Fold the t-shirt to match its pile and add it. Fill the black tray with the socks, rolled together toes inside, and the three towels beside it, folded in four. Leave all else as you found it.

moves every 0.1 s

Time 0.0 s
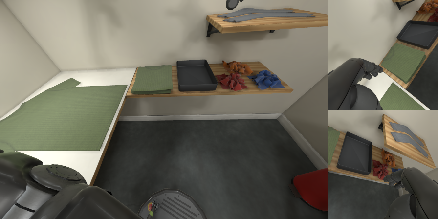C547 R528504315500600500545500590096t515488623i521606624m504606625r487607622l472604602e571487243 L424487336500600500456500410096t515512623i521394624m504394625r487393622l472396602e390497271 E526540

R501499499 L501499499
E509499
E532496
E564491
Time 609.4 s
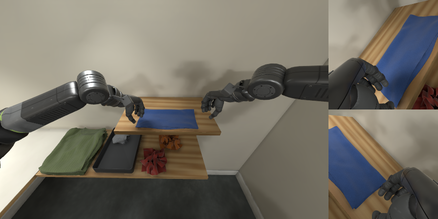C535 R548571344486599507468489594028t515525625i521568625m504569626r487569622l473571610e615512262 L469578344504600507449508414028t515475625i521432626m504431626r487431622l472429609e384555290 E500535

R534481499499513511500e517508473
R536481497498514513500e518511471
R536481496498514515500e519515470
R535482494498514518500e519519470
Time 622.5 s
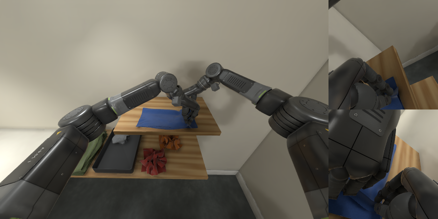C535 R529586373498600500401498514000t517539624i523551626m504546625r487547621l472549609e589548304 L528586346503600500401503487000t513463625i524453625m504447626r487452622l472451609e435560313 E500535

R498493499 L498494498
R498496500
hold
hold
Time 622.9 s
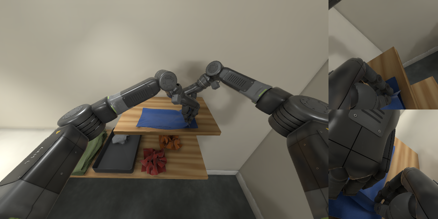C535 R529584373498600500401498514000t517539624i523551626m504546625r487547621l472549609e589547304 L527584346503600500401503487000t513463625i524453625m504447626r487452622l472451609e435559313 E500535

hold
hold
hold
hold
L499499498
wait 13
R501502499 L501503498
R502506499 L502506498
R503509498 L504509498
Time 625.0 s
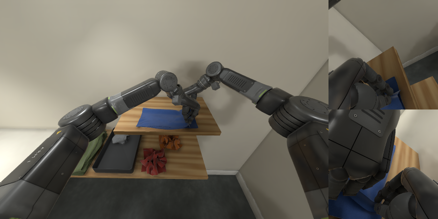C535 R530586373498600500401498514000t517539624i523551626m504546625r487547621l472549609e589548304 L528585346503600500401503487000t513463625i524453625m504447626r487452622l472451609e435560314 E500535

R504509498 L504509497
R505506496 L505507496
R505502493e508499496 L505503494
R504500489 L504500489
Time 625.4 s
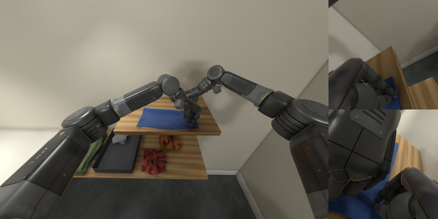C535 R531589371497600500401498514000t517539624i523551626m504546625r487547621l472549609e592549303 L530589345503600500401503487000t513463625i524453625m504447626r487452621l472451609e436561313 E500535

R504499486 L504499486
R504500486 L503499485
R503499486 L502499485
R501499488 L501499488
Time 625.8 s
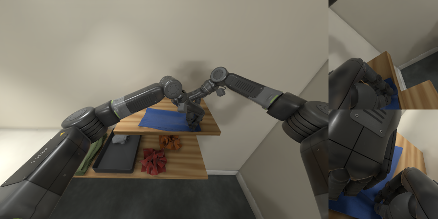C535 R533589367498600500401498515000t517539624i523551626m504546625r487547621l472549609e597549300 L532589341503600500401503487000t513463625i524453625m504447626r487452621l472451609e436562314 E500535

R501499491 L500499491
L500499494
R499499497
hold
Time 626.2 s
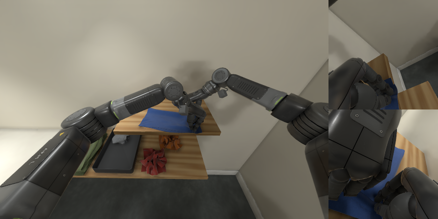C535 R534589364497600500401498514000t517539624i523551626m504546625r487547621l472549609e599549299 L532589338503600500401503487000t513463625i524453625m504447626r487452621l472451609e435562314 E500535

hold
hold
B500496500
B500486500
B500473500
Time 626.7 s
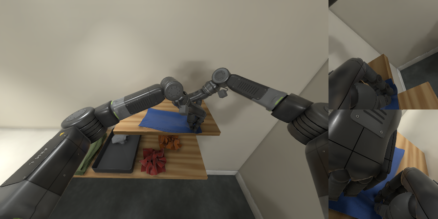C535 R534589364498600500401498514000t517539624i523551626m504546625r487547621l472549609e602549299 L533589338503600500401503487000t513463625i524453625m504447626r487452621l472451609e438562314 E500535

B500461500
B500456499
B500457499
B500465500
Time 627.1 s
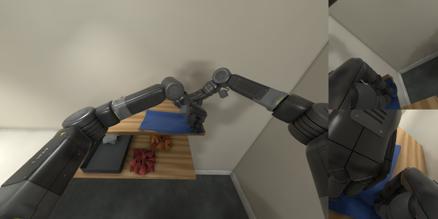C535 R534589364497600500401497515000t517539624i523551626m504546625r487547621l472549609e598549298 L533589338503600500401503487000t513463625i524453625m504447626r487452621l472451609e434562314 E500535

B500477501
hold
hold
hold
